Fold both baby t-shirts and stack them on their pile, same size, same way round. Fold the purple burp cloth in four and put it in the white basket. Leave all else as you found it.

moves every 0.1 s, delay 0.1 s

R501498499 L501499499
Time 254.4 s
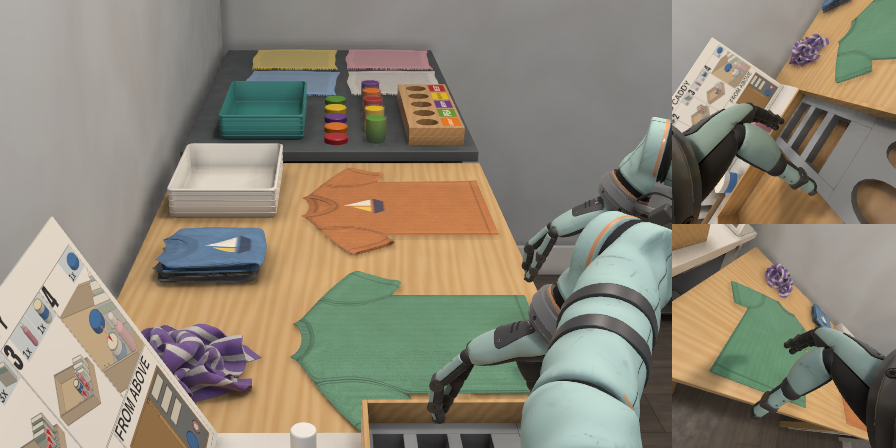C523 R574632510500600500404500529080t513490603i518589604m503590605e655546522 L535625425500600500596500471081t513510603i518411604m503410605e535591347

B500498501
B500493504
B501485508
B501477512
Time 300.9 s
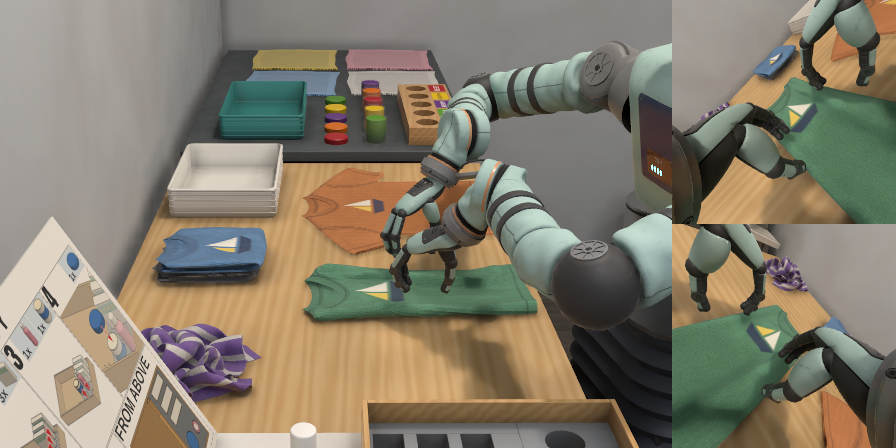C523 R531653576506599485406500466043t513511604i518567605m503568605e570614662 L532653547504599516597500475043t512489604i518433605m503433605e567609460

R503498476500497500500 L505498476499498500500 B501486489
R503498475500497500500 L505499475499497500500 B501485488
R502499475500498500500 L505499475500497500500 B500484488
R503499474500498500500 L506499475500498500500 B500484487
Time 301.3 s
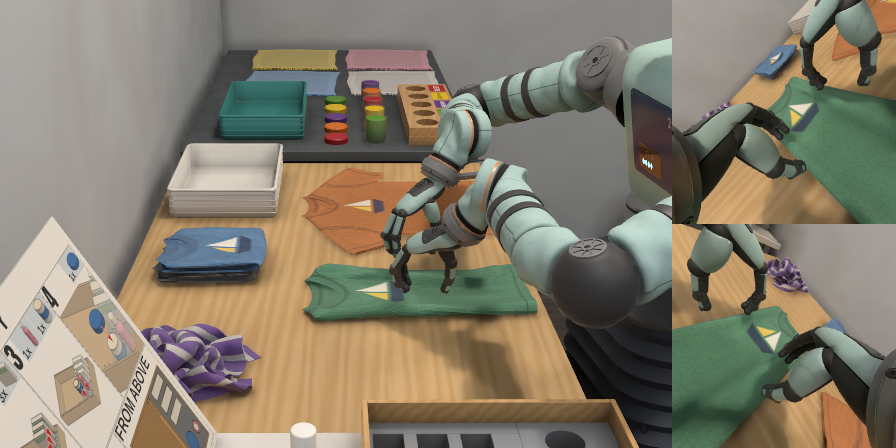C523 R531653575505599486406500466043t513511604i518567605m503568605e566619663 L532653547504599515597500476043t512489604i518433605m503433605e567608460

R504498474500497500500 L506498474500498500500 B501484487
R503498473500497500500 L506498473500497500500 B501483487
R502498472500497500500 L505499473500497500500 B500483487
R503499474499497500500 L505499474500497500500 B500484487
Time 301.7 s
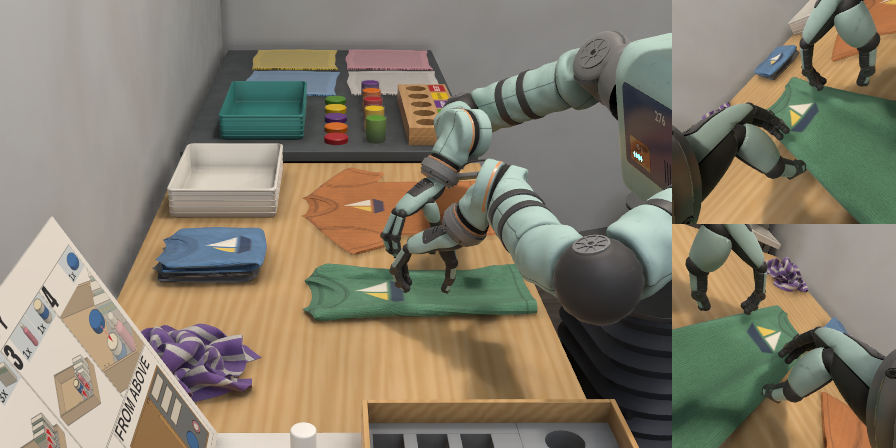C523 R531653575506599486406501466043t513511604i518567605m503568605e562623662 L532653547503599516597501475043t512489604i518433605m503433605e568607460

R504498474 L506499474 B500484487
R503498474500498501500 L506498474500498499500 B501484487
R503498475500497501500 L505499475499497499500 B501484488
R502498476500497500500 L505499476499497500500 B500484488
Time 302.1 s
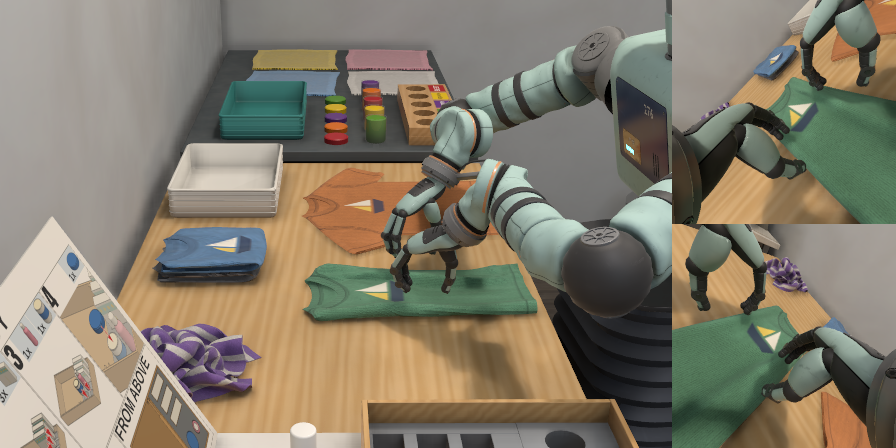C523 R531652575505599486406500466043t513511604i518567605m503568605e559626662 L532653546504599516597500475043t512489604i518433605m503433605e570605460

R503499477500498500500 L505499477500498500500 B500485488
R504498478500498500500 L505498479500498500500 B500486489
R503498479500498500500 L505498479500498500500 B500487490
R502499480499498500500 L504498481500498500500 B501488491
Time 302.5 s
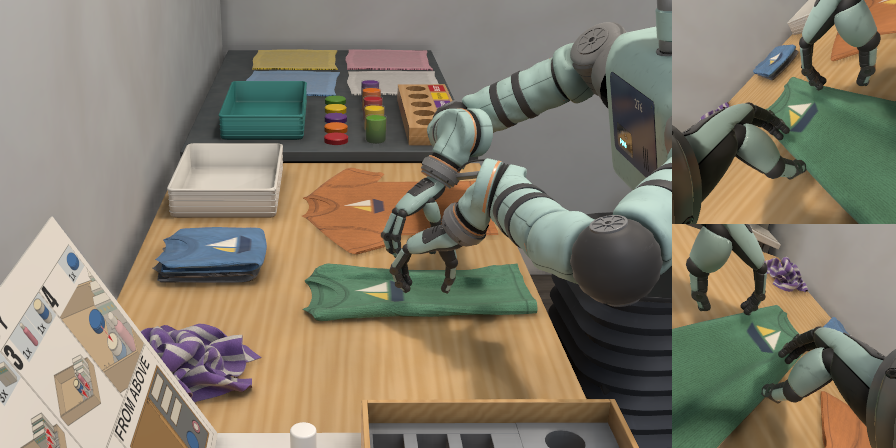C523 R531652576506599486406501466043t513511604i518567605m503568605e557627662 L532653547504599516597500475043t512489604i518433605m503433605e572602462

R502498482499498501500 L504499483500498500500 B501489491
R502498484500498500500 L503499484500498500500 B500490492
R502499487 L503499486e510491491 B500491493
R503498488500499500500 L504499489500499500500 B500492494
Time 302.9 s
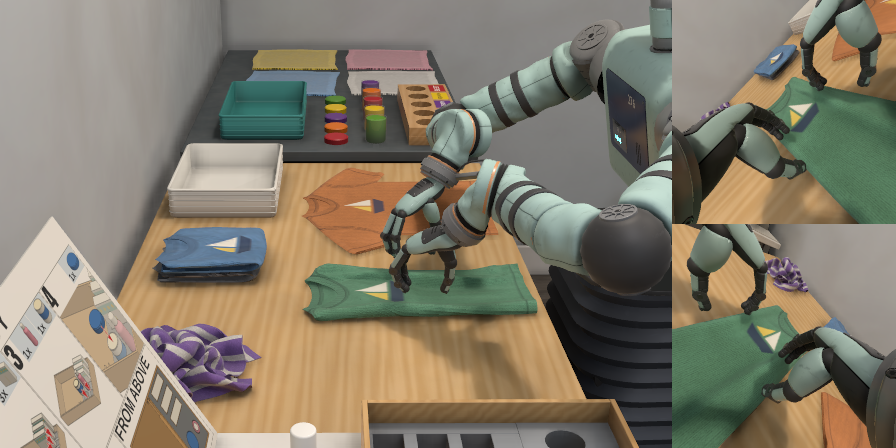C523 R531653575506599486406501466043t513511604i518567605m503568605e557628662 L532653547504599516597500475043t512489604i518433605m503433605e575599463

R502498490 L503499490 B500494495
R501498493500499501500 L502498492499499500500 B500495496
R501499494 L502498494 B500496497
R501499497 B500498498
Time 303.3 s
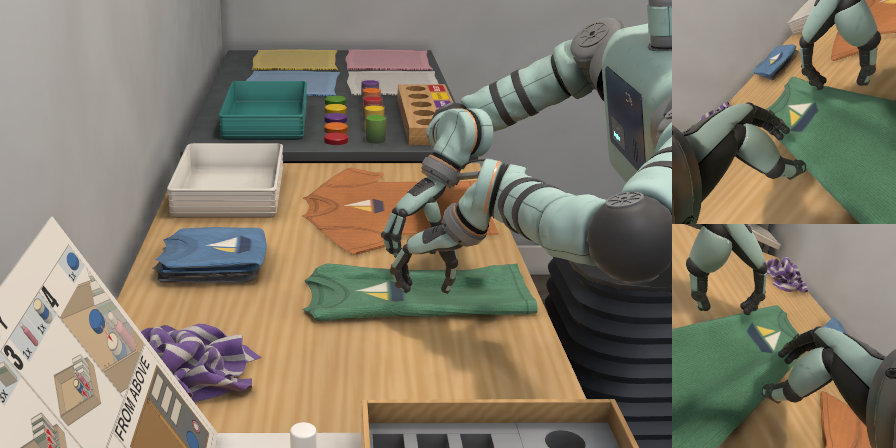C523 R531652575505599486406500466043t513511604i518567605m503568605e557628662 L532653547504599515597500475043t512489604i518433605m503433605e576596464

L501499499
R501498500
hold
L501498501
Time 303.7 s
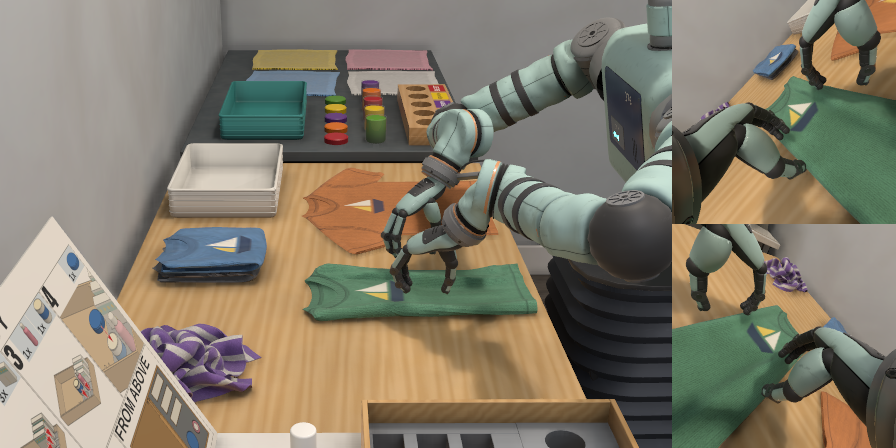C523 R531652575505599486406500466043t513511604i518567605m503568605e557628662 L532653546504599515597500475043t512489604i518433605m503433605e577596464

hold
hold
hold
R501504501500501500500 L500504503500499500500
R500510502500503500500 L500510505500497500500
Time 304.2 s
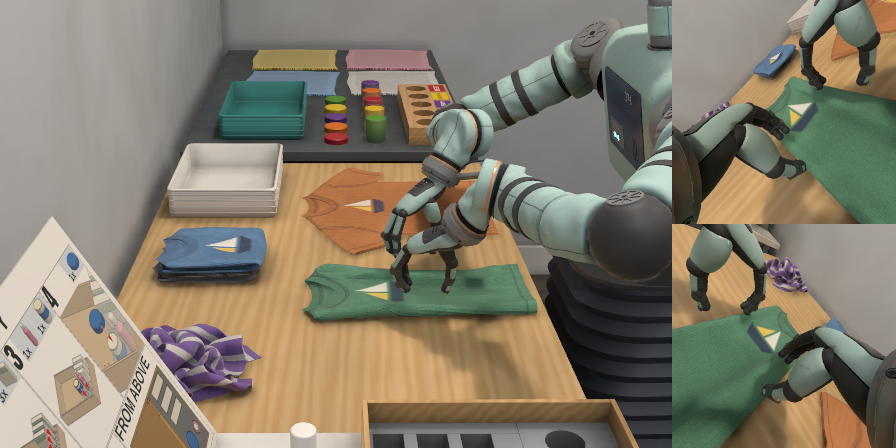C523 R531652575505599486406500466043t513511604i518567605m503568605e557628662 L532653547504599515597500475043t512489604i518433605m503433605e577596464

R500513502499504500500 L500512506500496500500
R501513502499503500500 L500511506500497501500
R501511501500502500500 L501510505
R501510501 L501510502500499500500
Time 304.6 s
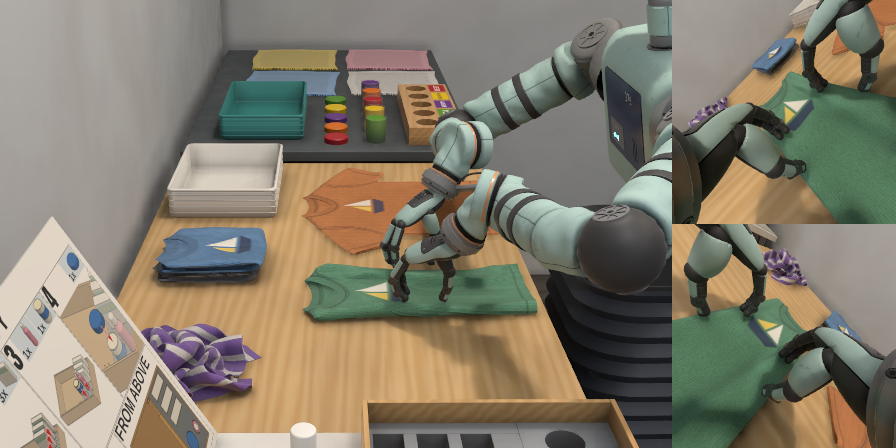C523 R531658576505599485404500471043t513511604i518567605m503568605e559631662 L532658549503599515598500479043t512489604i518433605m503433605e575602466

R501508500 L501509500
R501507500 L501507500
hold
R501501501
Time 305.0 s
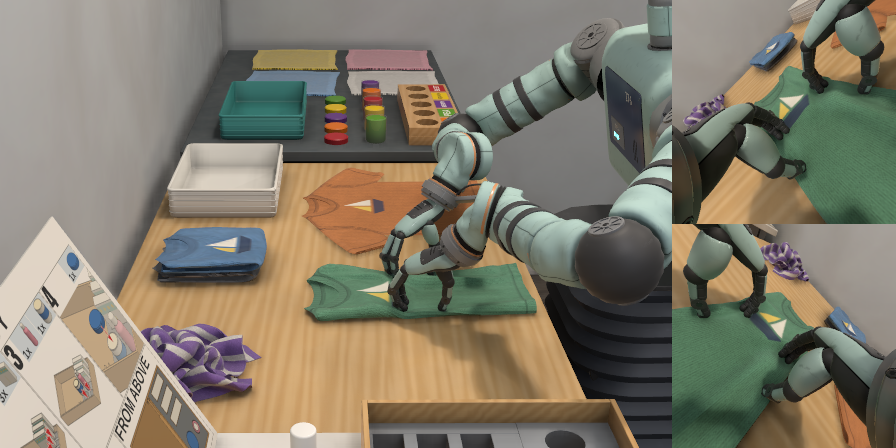C523 R531662576504599485404500472043t513511604i518567605m503567605e561633662 L532662549503599516598500480043t512489604i518433605m504433605e575605467

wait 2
Rt500501500i500499500m500500501 Lt500499500i500501500
Rt500506500i500496500m500499501 Lt501494500i500503500m500501500
Rt501516498i500490499m500496500 Lt501486498i499509499m500504499
Rt502525494i499484497m500492499 Lt502478496i499514498m500507499
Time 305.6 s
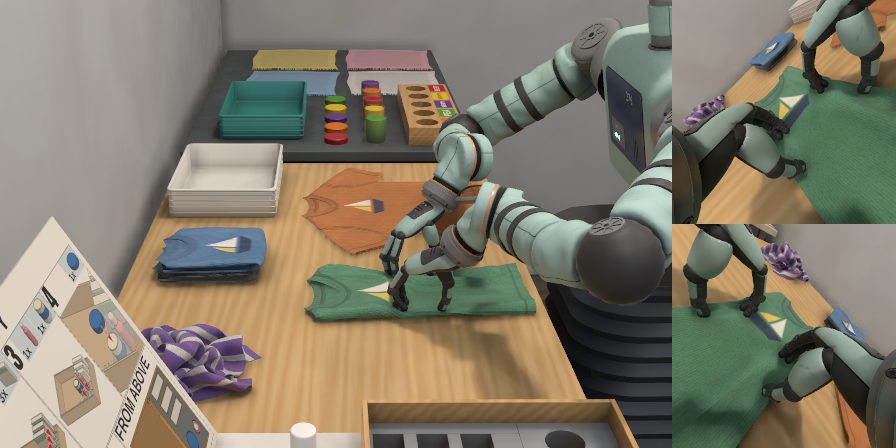C523 R531662576504599485404499472042t513513604i518567605m504567605e561633662 L532662549503599516598501480042t513488604i518434605m504433605e575605467

Rt502521494i499485497m500491498 Lt501480495i499512498m500508499
Rt501512496m500492499 Lt501484496i500510498m500508500
Rt500501500i500497500m500495500 Lt500496499i500504499
Rt499497502i500501501m500498501 Lt499502502i500501501m500504501
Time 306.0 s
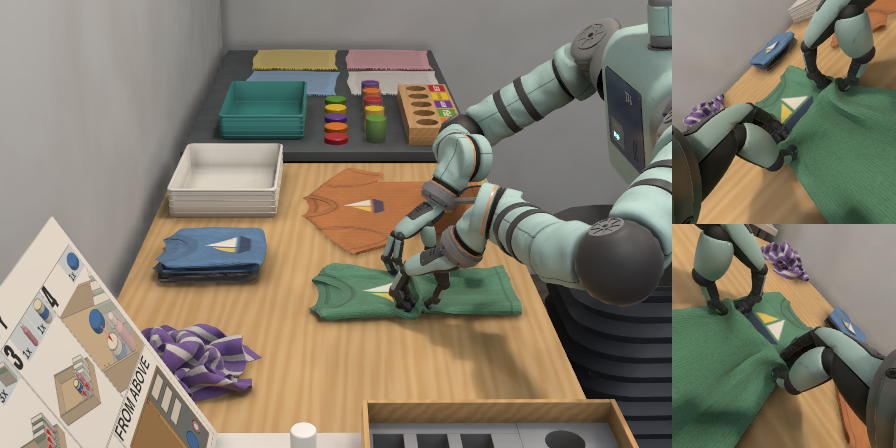C523 R530663576504599485404500472008t515535600i517552603m504559603e561633662 L532663549503599516598500480010t514466600i517447603m504440603e575605467

Rt498487504i501506502m500503502 Lt499505502i500499501
Rt498487504i501506502m500501502
Rt499491503m500502502 Lt499503501m500502500
Rt500499501m500502501 Lt500497500i500503500m500504500
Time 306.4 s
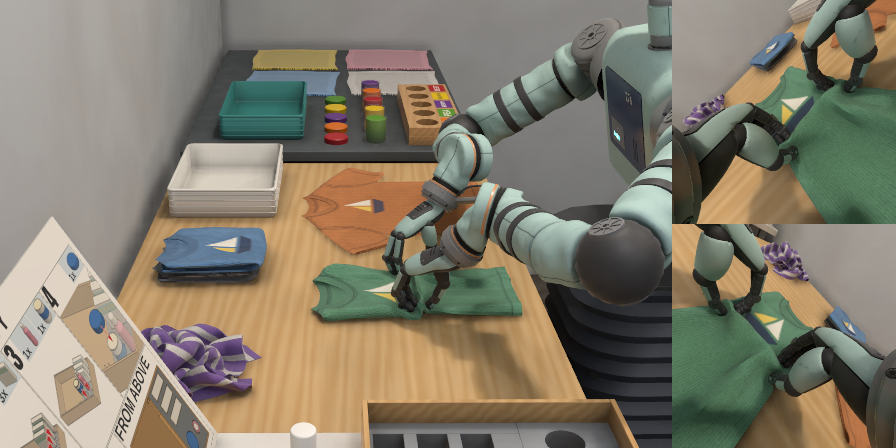C523 R531662576504599485404500472019t513525603i518555604m504558604e561633662 L532662549503599516598501480012t514469602i517447604m504443604e575605467

Rt501511498i500496499m500499500 Lt500493498i500506499m500505499
Rt502520494i499490497m500495499 Li500505499
Rt502522492i499487496m500494498 Lt500495499m500504500
Rt503525487i499483493m500491497 Lt501490496i500507497m500505499
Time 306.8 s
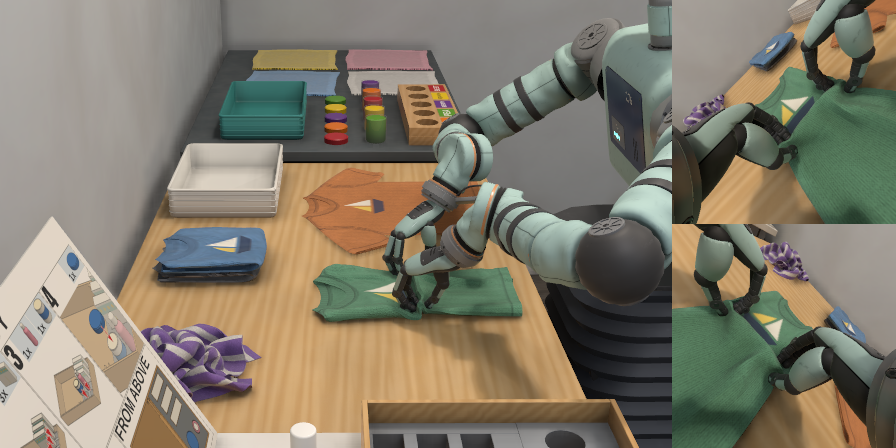C523 R531662576504599485404500472011t514531603i518552604m504557604e561633662 L532662549503599516598500480006t514467602i517450604m504446604e575605467

Rt503522488i499484493m500491497 Lt501489496i500508497m500505499
Rt503521488i500483493 Lt502480490i500514494m500508497
R501499501t504521488i501482492m500494498 Lt503476487i499517493m500509497
Rt504522488i500481492m500493498 Lt503475486i499518492m500509497
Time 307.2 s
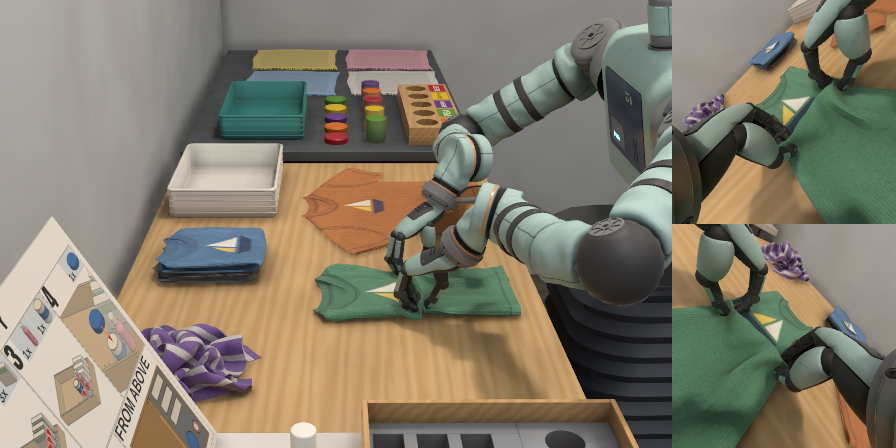C523 R531663576504599485404500471001t513537601i516551604m504552603e561633662 L532662549503599516598500480003t514465602i518451603m504449603e575605467

Rt503521488m500493498
Rt503522488i491485494m500492498 Lt503474485i500519491m500509496
Rm501491497
Rt503522487i492483492 Li502520491
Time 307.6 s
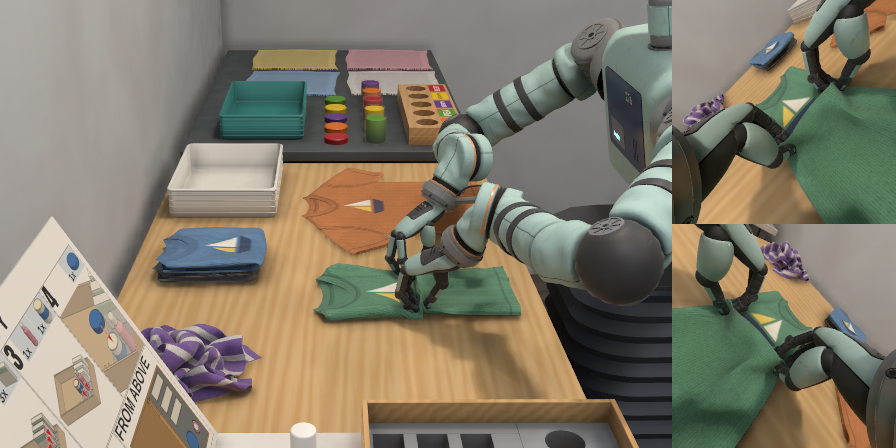C523 R531663576504599485404500472000t514539600i524548604m503551603e561633662 L532662549503599516598500480001t513465602i515451604m503451603e575605467

Rt505522487i496479490m501490496 Lt503474485m501509496
Lt503473485
Li501520490m501509496
Li501521490m501510496
hold
Rt505523486
Lt503472484
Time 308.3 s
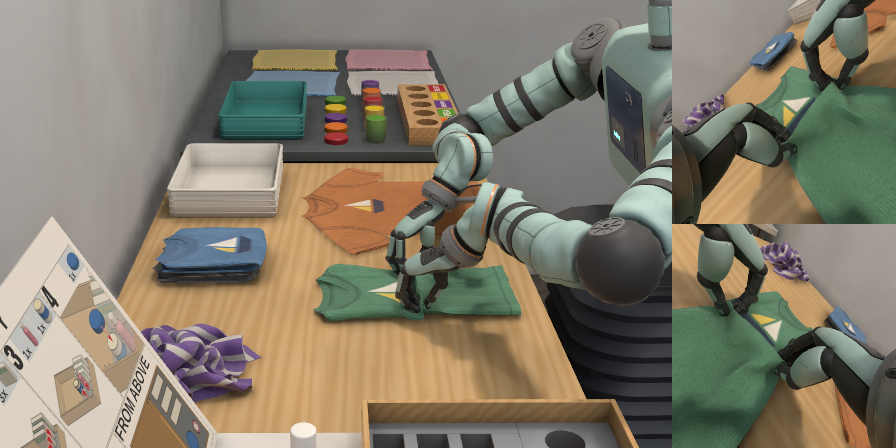C523 R531662576504599485404500472000t512541601i520549605m504551604e561633662 L532662549503599516598500480001t514465603i517452605m503452604e575605467

Lm501510496
Li499522490
Li499522489
Lt503471483m501511495
L501500500
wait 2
R500496500 L500496500
R499492501 L499492500
R498490501m500490496 L499490500t503470483i498522489
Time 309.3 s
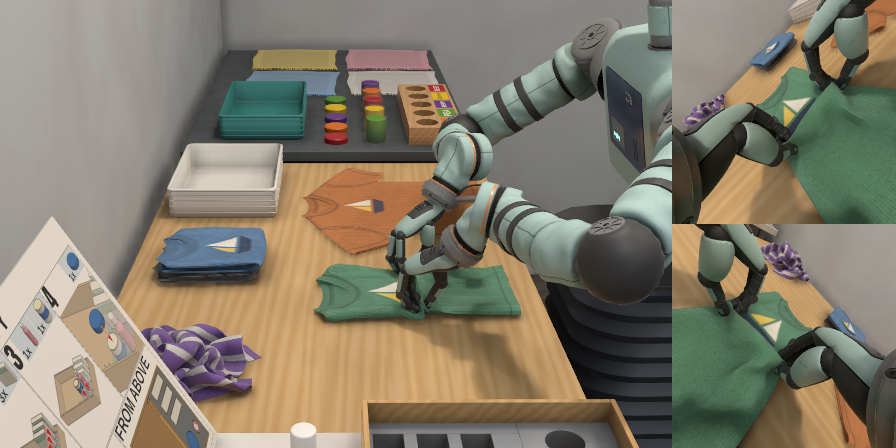C523 R531662576504599485404500472000t512541601i520549605m504551604e560633662 L532662549503599516598500480000t514466603i518452605m502453604e575604467

R499490501i497479490 L499490501
R499489501 L499489501
R498488501m500490495 L498488501m502511495
R493485500499500501500i499478489 L493485500500500501500t503469482i498523488
